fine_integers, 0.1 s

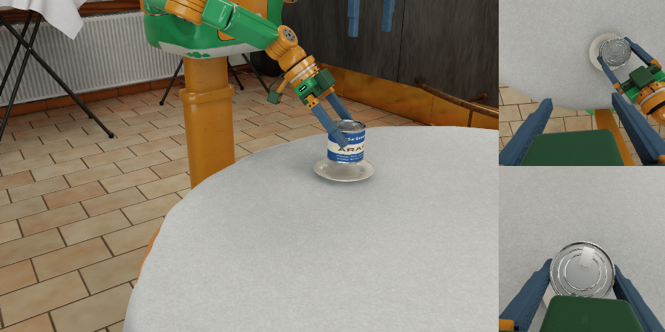R 451 45 847, 56 32 -76, 51 -86 2, 71. L 403 135 1040, 0 0 -100, 0 -100 0, 80. Camera 1123 -585 1198, -78 46 -42, 52 85 -4
45108,4506,84673,-26969,-7563,-10008,7071,40346,13494,104037,31403,47,-57,8000

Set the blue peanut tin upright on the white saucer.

44707,4808,83244,-26966,-7559,-10018,6084,40342,13515,104033,31408,47,-39,8000
